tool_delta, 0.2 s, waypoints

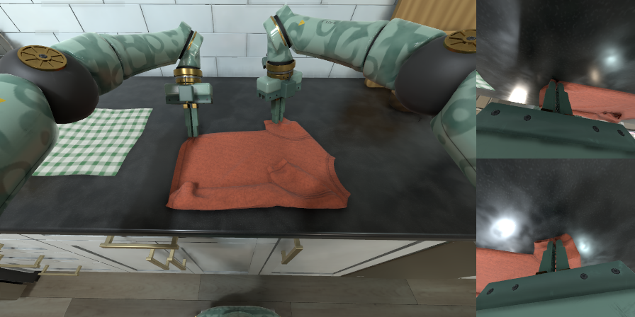R 115 328 430, 9 98 -15, 87 -1 49, 4. L -121 326 367, 2 82 -57, 100 0 3, 4. Base. Head 0 50. Camera 508, 0 77 64, 100 0 0

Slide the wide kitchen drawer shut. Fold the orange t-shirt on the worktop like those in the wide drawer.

R501501504500499500502 L503500502500500500502 B500500500
